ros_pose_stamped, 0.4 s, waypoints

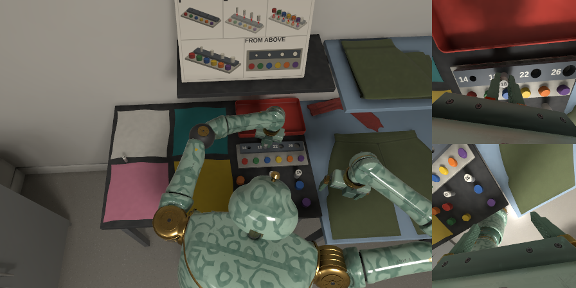R 390 -268 220, 0 0 -100, 0 -100 0, 110. L 601 1 49, -1 0 -100, 0 -100 0, 17. Base. Camera -35 61 1197, 45 12 -89, 26 -96 0
right_pose: {position: {x: 0.3898, y: -0.2677, z: 0.2198}, orientation: {x: 1.000, y: 0.000, z: -0.001, w: 0.000}}
right_gripper: {position: 0.1100}
left_pose: {position: {x: 0.6011, y: 0.0011, z: 0.0488}, orientation: {x: 1.000, y: 0.002, z: -0.006, w: 0.002}}
left_gripper: {position: 0.0169}
base: {forward: 0.0000, left: 0.0000, turn_left: 0.000}

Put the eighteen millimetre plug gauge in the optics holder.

right_pose: {position: {x: 0.3896, y: -0.2675, z: 0.2199}, orientation: {x: 1.000, y: 0.000, z: -0.001, w: 0.000}}
left_pose: {position: {x: 0.6010, y: 0.0009, z: 0.0435}, orientation: {x: 1.000, y: 0.002, z: -0.006, w: 0.002}}
left_gripper: {position: 0.0000}
